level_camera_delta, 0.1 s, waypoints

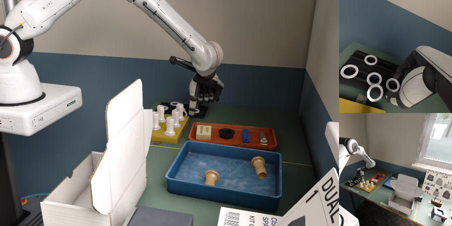R 100 452 1208, -19 97 12, 37 -4 93, 23, tips 21 36 177, 21 97 179, 9 62 106, -14 57 94, -30 56 85. Base. Camera 478, 0 36 93, 100 0 0

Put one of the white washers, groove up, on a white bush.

R499502500499501500486t500500499i501491499m500500500l500500500 B499500500
